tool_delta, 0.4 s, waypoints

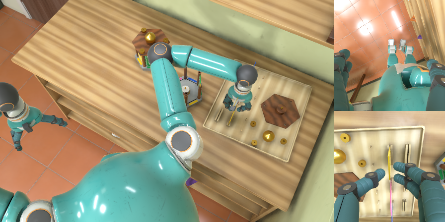R 240 1120 576, 0 100 0, -90 0 43, 14, tips 0 -16 145, 12 15 147, -12 15 146. L -421 881 371, 0 100 0, 88 0 47, 126, tips 0 75 145, 12 -74 147, -12 -74 147. Base. Camera 1257, -3 89 45, 100 3 0

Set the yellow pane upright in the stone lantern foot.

R500500528500500500499t500499500i500501500m500500500 L500500500
